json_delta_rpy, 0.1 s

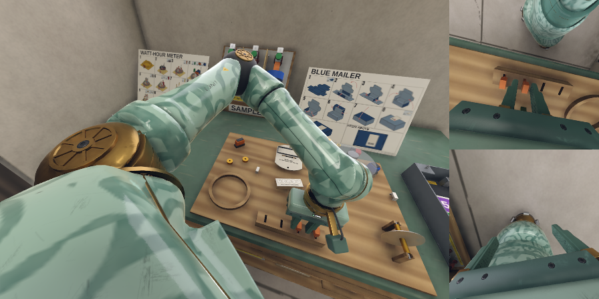R 167 -253 440, -1 0 -100, -63 -78 0, 110. L 374 116 923, 0 -1 -100, -64 77 0, 26. Base. Head 58 44. Camera 113 70 1368, 38 61 -69, 85 -52 0

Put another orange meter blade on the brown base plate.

{"left": {"position": {"x": -0.1, "y": -0.4, "z": -0.4}, "grip": 0.00}}
